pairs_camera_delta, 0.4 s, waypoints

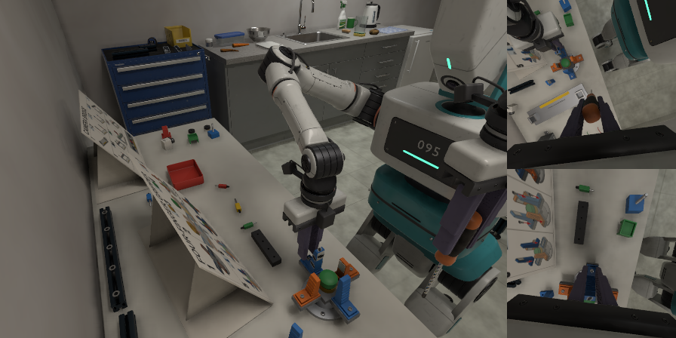R 129 194 669, 1 81 58, 88 -28 38, 19. L 298 106 416, 2 82 57, 96 -17 21, 30. Base. Camera 636, -2 -82 -57

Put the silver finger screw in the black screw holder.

R: position x=+1 y=+14 z=+11 rotation rx=-0.3 ry=+0.0 rz=+0.1 | L: position x=+0 y=+0 z=+0 rotation rx=+0.1 ry=+0.2 rz=-0.2 grip=-30 | base forward=+0 left=+0 turn_left=+0.0
